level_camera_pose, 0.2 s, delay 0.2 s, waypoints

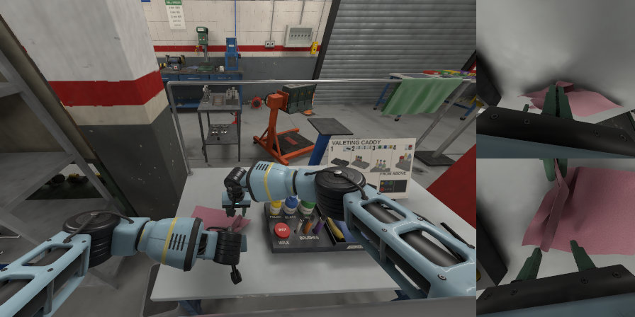R -10 614 396, -2 100 0, -100 -2 -5, 56. L -31 613 276, -2 89 46, -100 1 -6, 3. Base. Camera 1454, 0 62 79, 100 0 0
R498653349498600500400498495056 L492653319498589546400501494003 B500500500

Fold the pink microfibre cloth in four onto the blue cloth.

R503652349496600499400496496059 L492653319498589545400501494004
